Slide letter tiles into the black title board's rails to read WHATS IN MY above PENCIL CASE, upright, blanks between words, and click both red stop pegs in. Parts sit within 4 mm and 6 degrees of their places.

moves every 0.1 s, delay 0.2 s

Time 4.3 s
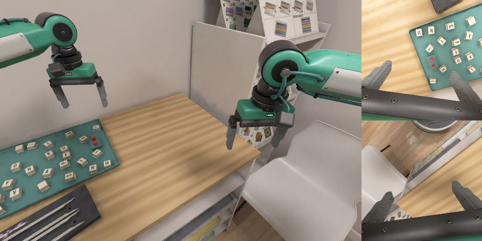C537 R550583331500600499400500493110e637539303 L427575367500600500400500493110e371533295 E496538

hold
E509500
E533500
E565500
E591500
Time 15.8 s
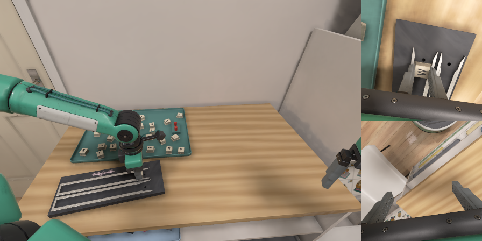C537 R593583297500600499409500542110e657539230 L466630344500600500522500403025e383536330 E525538

L500498499500500500510
L500498499500500500507
hold
hold
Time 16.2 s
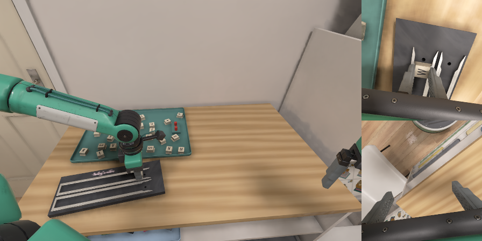C537 R593583297500600499409500542110e657539230 L466630344500600500522500403034e383536330 E525538

hold
L500496499e503493501
L500495498e505491501
hold
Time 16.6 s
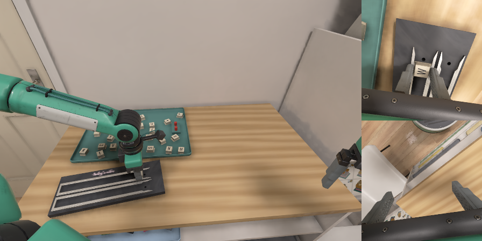C537 R593583297500600499409500542110e657539231 L466630344500600500522500403032e383535330 E525538

hold
hold
L500491499501492499500e495509497
L501483501501485499500e488516494
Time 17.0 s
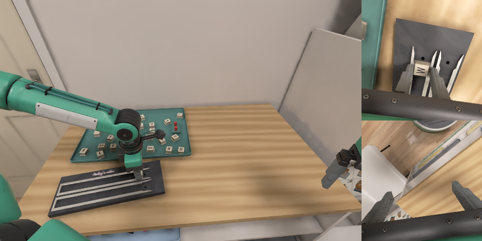C537 R593583297500600499409500542110e657539231 L466629343500600500522500403032e383533330 E525538

L502478509500482499500e491515496
L505478522500481500500e499511503
L511485541500473500500e512512514
L515494556500465500500e521512522
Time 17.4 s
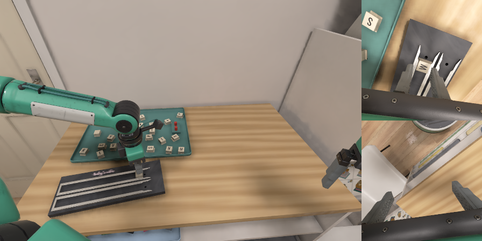C537 R593582297500600499409500542110e657539231 L467621348501600501545500411032e380539329 E525538

L517499564499460500500e529505526
L517500565500459499500e533497525
L517499564501459499500e538494525
L517498564501460500500e540494524
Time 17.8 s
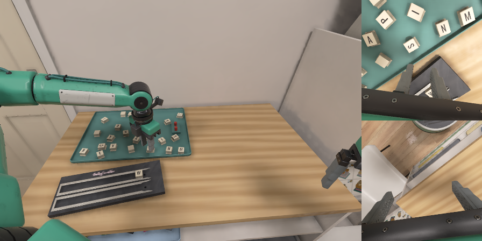C537 R593583297500600499409500542110e657539230 L473620373500600499585499447032e390541338 E525538

L517499565501459500500e543497524
L517501566501459500500e548499524
L517502566501459500500e551503523
L516503563501460500500e553506521
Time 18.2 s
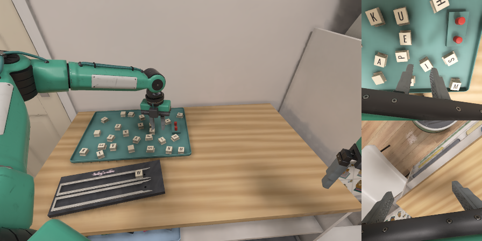C537 R593583297500600499409500542110e657539230 L480620400501600499600500503032e407540348 E525538

L512504549501468500500
L508503533502479500500
L503501516502490500500
L500499505
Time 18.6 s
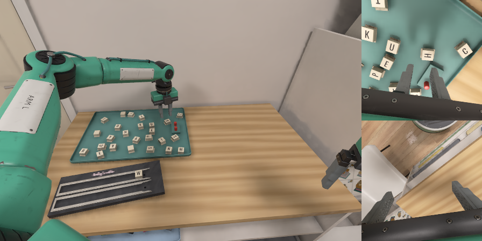C537 R593583296500600499409500542110e657539230 L485622421501600499588500547032e424543354 E525538

hold
hold
L500499499500492500500
L500499499500482500500
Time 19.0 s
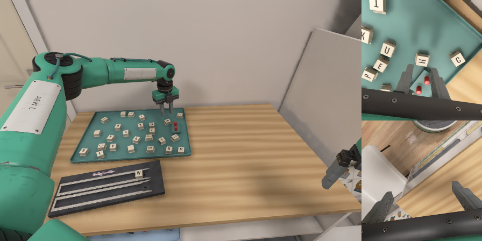C537 R593583297500600499409500542110e657539230 L485622423501600500587499549032e425544354 E525538

L500499499500469500500e506498501
L499499499500458500500
L500499500500452500500e508496501
L500499499500451500500e505500501
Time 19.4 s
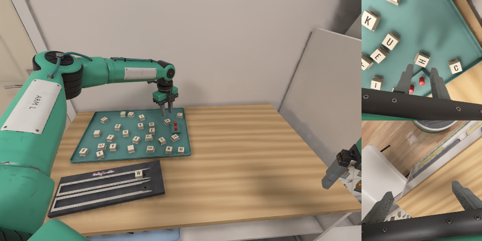C537 R593583297500600499409500542110e657539230 L485622423500600500560499580032e426542354 E525538

L500498499500450500500
L499499499499450500500
L499499499499451500500
L499499499500451500500
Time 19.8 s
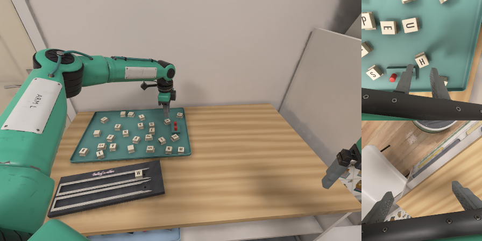C537 R593583297500600499409500542110e657539230 L485622423500600500492500600032e427542354 E525538

L500499499500450500500
L500499499500451500500e502505501
L500499499500451500500
L499499500500451500500
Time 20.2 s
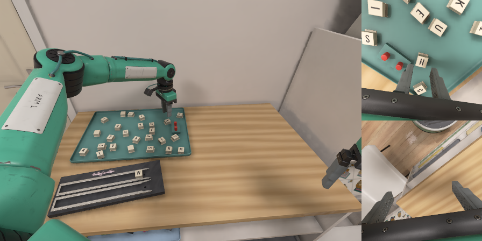C537 R593583297500600499409500542110e657539230 L485622423500600500430500571032e427542355 E525538

L500499500500451499500e505497500
L500499499500451499500e502503501
L499498499500450500500
L499499499500453500500
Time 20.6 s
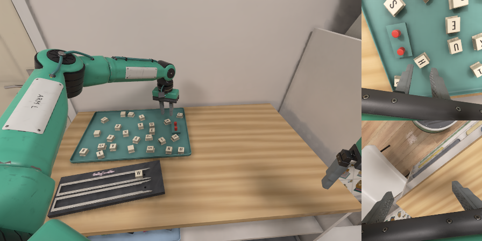C537 R593583297500600499409500542110e657539230 L485622423501600500400501508032e427542354 E525538

L500499499500463500500
L500499499500475500500
L500499499500487500500
hold
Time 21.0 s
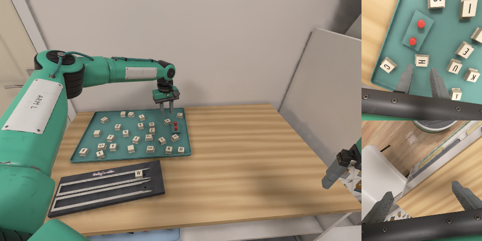C537 R593583297500600499409500542110e657539230 L485622423500600500411500455032e427543355 E525538

hold
L499506499500500500500
L500513498500499500500
L500520498e506509502
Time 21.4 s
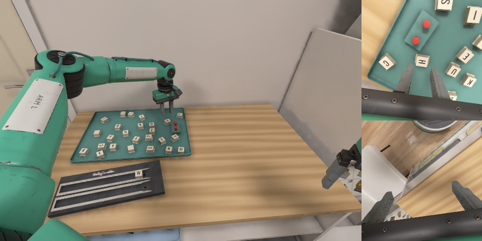C537 R593583297500600499409500542110e657539230 L485623423500600500413500451032e427543355 E525538

L500522499500499500500e509509503
L500518499
L500511499
L500505498
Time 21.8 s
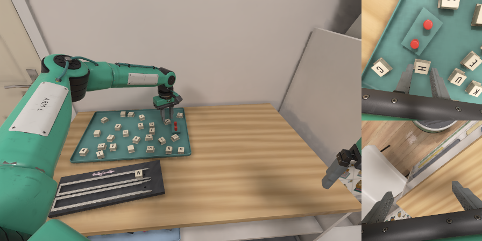C537 R593583297500600499409500542110e657539230 L485631423500600500413500450032e428546355 E525538

hold
L499499499
hold
L500499499500500500468
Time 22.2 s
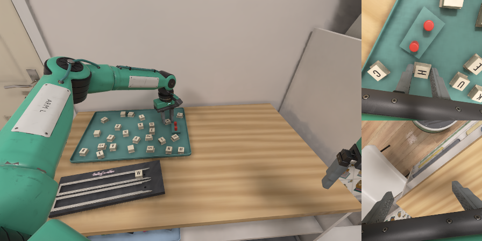C537 R593583297500600499409500542110e657539230 L485633423500600500413500450032e429547356 E525538

hold
hold
hold
L499497499
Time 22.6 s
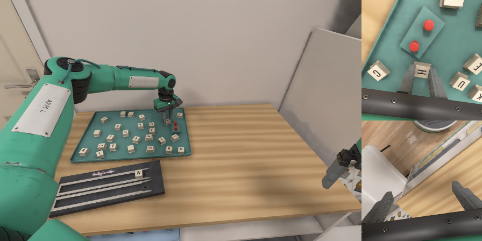C537 R593583297500600499409500542110e657539230 L485633423500600500413500450025e429547356 E525538

L499487499
L499476497500501500500
L499471489501507500500
L498473477500515500500
L496481459500528500500e472486490
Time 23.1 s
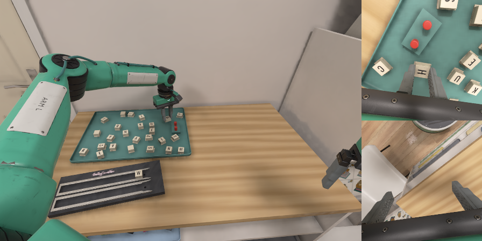C537 R593583296500600499409500542110e657539230 L485626422500600500411500453025e426543354 E525538

L494490444500539500500e465488487
L493497436500543500500e463492485
L494499435499545500500e467497486
L494500435499545501500e471501487
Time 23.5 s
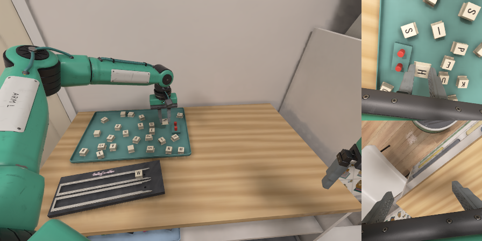C537 R593583297500600499409500542110e657539230 L483621401500600501400500501025e411538349 E525538

L494500435499545501500e474501487
L494500436499544501500e478501488
L494501435499545501500e480503489
L494503435499545500500e483505490
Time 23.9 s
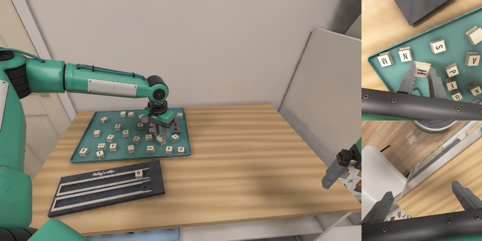C537 R593583297500600499409500542110e657539230 L481621372500600501426499567025e399538343 E525538

L494504438499543500500e485504491
L495504450499534500500
L497503467500522500500
L499502483500511500500e498506500
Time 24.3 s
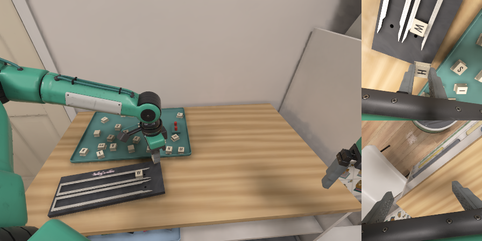C537 R593582297500600499409500542110e657539231 L479622351501600501468500595025e392539339 E525538

Le499505501
L500500499499501500500
hold
L500499499
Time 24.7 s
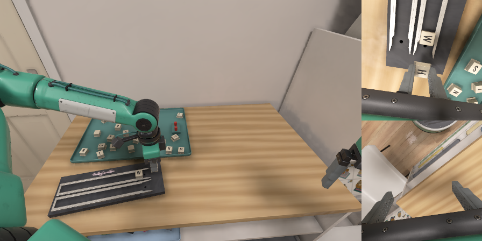C537 R593583297500600499409500542110e657539231 L479623347501600500477500597025e391541338 E525538

L500500499
L499507499
L498514499
L497516499
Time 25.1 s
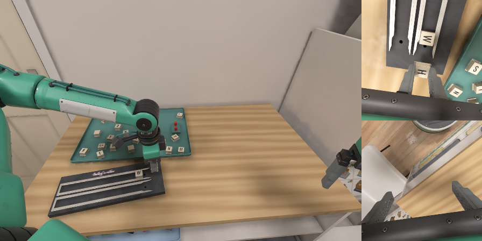C537 R593583297500600499409500542110e657539231 L479624347501600500478500597025e391542339 E525538

L496513498
L492508497
L487504496e490510493
L481502495e480514487
